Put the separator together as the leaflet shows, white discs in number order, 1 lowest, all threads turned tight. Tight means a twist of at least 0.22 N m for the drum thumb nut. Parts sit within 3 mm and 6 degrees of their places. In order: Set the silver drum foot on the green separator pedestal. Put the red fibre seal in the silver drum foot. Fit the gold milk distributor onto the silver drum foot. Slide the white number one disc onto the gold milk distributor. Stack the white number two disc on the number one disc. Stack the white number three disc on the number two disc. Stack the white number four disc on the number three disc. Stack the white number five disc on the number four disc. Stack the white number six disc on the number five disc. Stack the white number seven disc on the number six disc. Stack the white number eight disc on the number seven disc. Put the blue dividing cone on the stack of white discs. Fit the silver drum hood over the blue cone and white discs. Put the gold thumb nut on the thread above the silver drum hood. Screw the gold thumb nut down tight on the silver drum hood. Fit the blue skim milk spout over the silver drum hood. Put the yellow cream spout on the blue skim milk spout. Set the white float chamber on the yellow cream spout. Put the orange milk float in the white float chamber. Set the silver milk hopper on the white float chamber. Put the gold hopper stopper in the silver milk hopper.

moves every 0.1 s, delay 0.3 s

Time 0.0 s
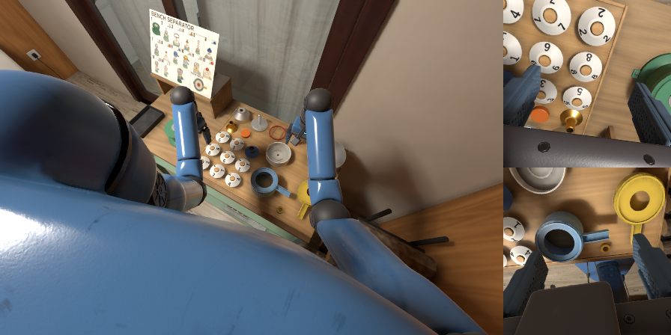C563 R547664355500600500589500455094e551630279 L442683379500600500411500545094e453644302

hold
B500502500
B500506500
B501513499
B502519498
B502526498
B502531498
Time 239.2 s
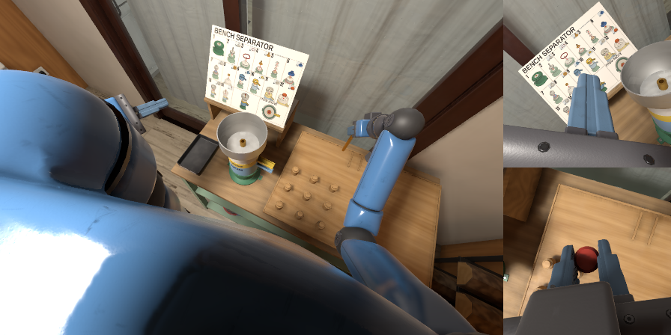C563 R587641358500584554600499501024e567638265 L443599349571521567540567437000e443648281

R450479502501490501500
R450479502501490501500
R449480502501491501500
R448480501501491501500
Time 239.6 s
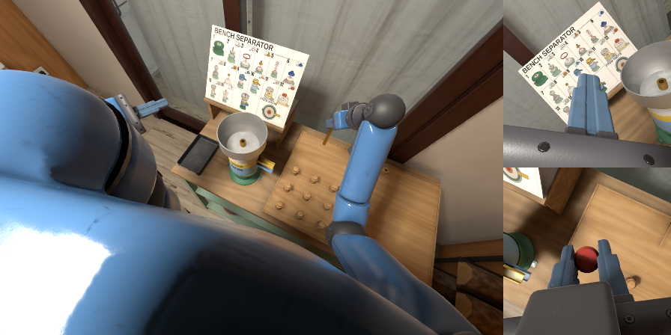C563 R567633359492584553599500514024e561637269 L443599349571521567540567437000e443648281

R449480501501490501500
R449482502502490501500
R448483502502491501500
R448485501502491501500
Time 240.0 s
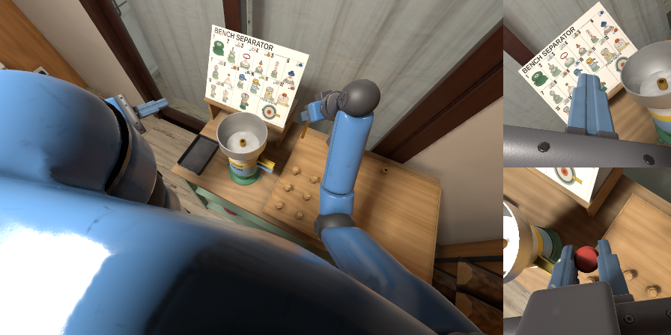C563 R542623359483583553595501530024e553633275 L443599349571521567540567437000e443648281

R448487500502491501500
R447490500503492501500
R448495501502493501500
R455502500502495501500
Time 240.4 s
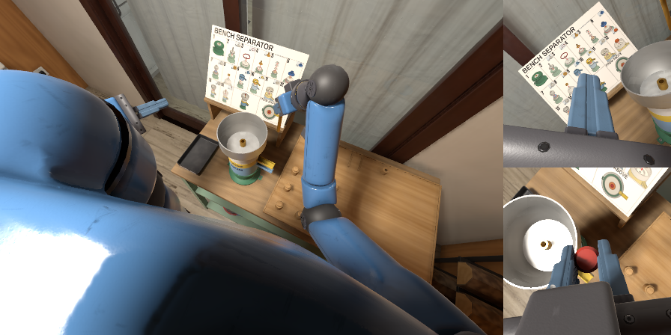C563 R519616360474582552590501543024e543629280 L443599349571521567540567437000e443648281

R465510500501497500500
R479518499501498500500
R490524499
R497530499
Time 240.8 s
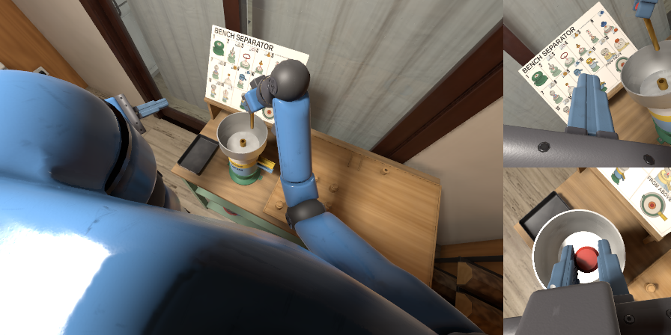C563 R497614361468580551585500553024e533626280 L443599349571521567540567437000e443648281

R500532500
R501525500
R500515500
R500507499
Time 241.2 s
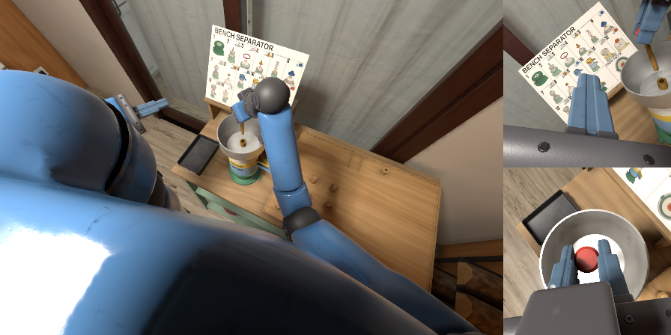C563 R491624360467579551584500554024e532630275 L443599349571521567540567437000e443648281

hold
hold
hold
hold
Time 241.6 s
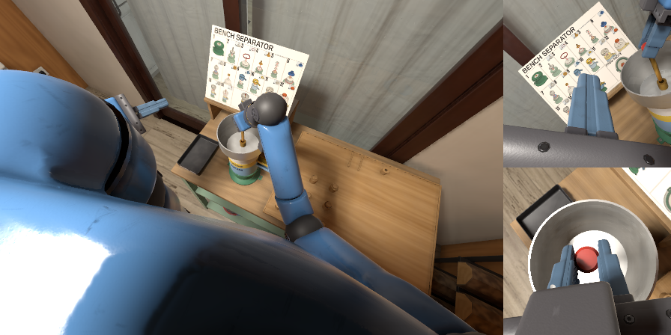C563 R491632360467579551584500554024e534634271 L443599349571521567539567437000e443648281

R499500499
hold
R500500499
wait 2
R500500499
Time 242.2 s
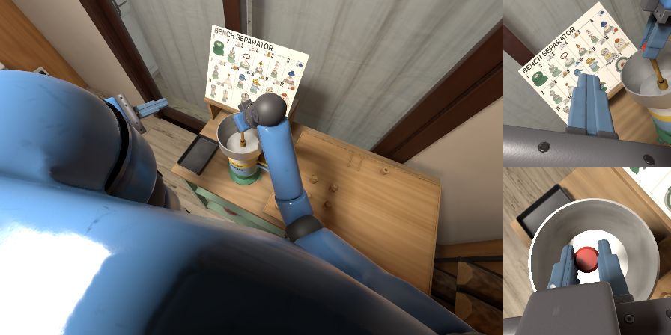C563 R490632360467579552584500554024e534634271 L443599349571521567540567437000e443648281

R500501499500499501500
R500502500
R500503500
R500505499
R500508499
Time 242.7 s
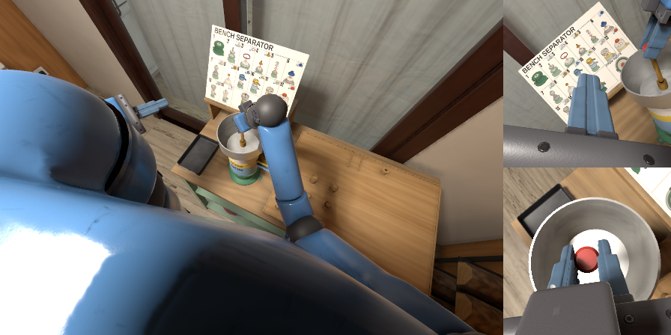C563 R491632360466579551584500555024e534634271 L443599349571521567540567437000e443648281

R500509500
R500512500
R500514500
R500514500
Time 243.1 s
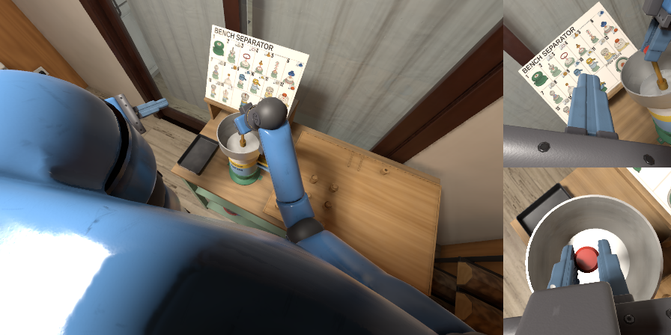C563 R491635360466579552584500555024e535635270 L443599349571521567539567437000e443648281

R499512500
R499509500
R500506500
R500506500 L500500500
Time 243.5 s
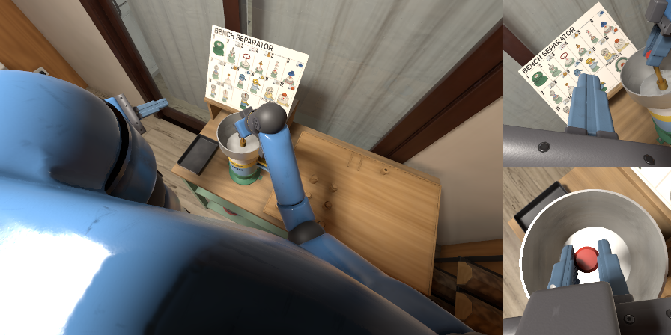C563 R491638360466578552584500555024e535636268 L443599349571521567540567437000e443648281

hold
hold
R500506500498500499519
hold
R500506500
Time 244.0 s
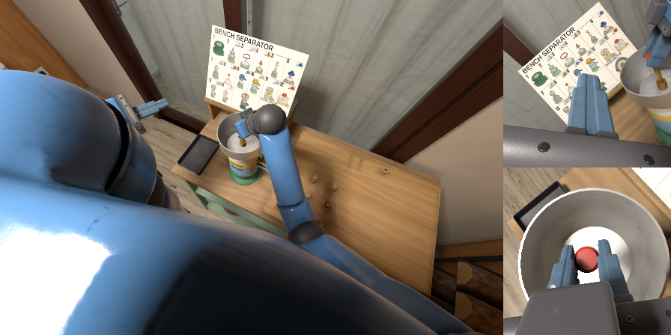C563 R491639360466578552584500555024e536636268 L443599349571521567540567437000e443648281

hold
hold
hold
hold
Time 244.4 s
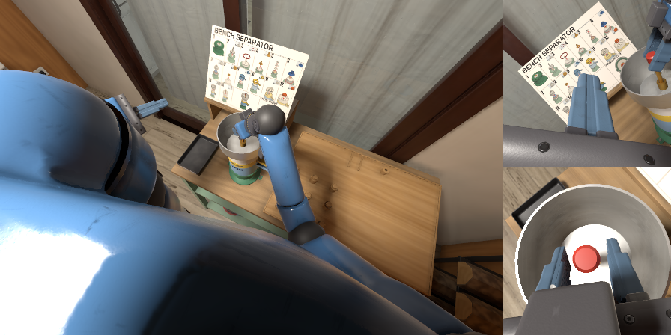C563 R491641360467579551584500555043e536636267 L443599349571521567540567437000e443648281

hold
hold
R500491500
R500481500
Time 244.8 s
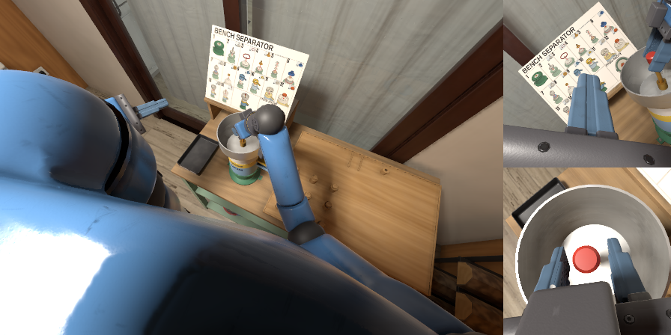C563 R491640360467579551584500555043e536636267 L443599349571521567539567437000e443648281

R501470499
R503464497500500500527
R509468493501500501500
R516479487502500501500
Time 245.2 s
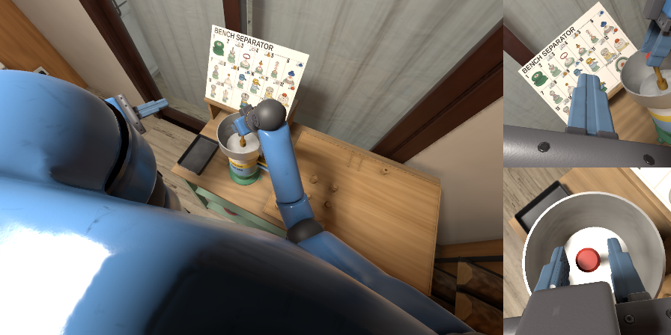C563 R491635360467579551584500555043e535635269 L443599349571521567540567437000e443648281

R527491478504500502500
R537498471506501502500
R541503466507501502500
R542504465506501502500
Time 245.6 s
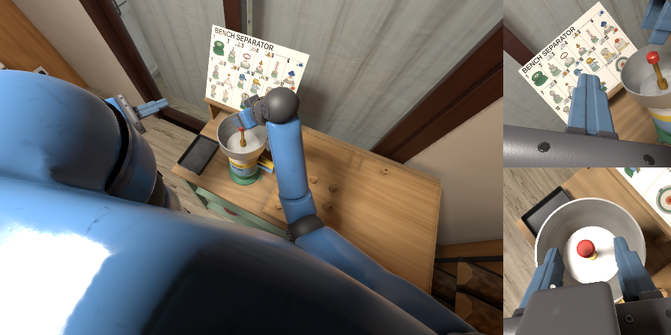C563 R496623355466578553584500555063e535633272 L443599349571521567540567437000e443648281

R543505466501500500500
R541506469496500498500
R534509476493499497500
R525512483492499497500
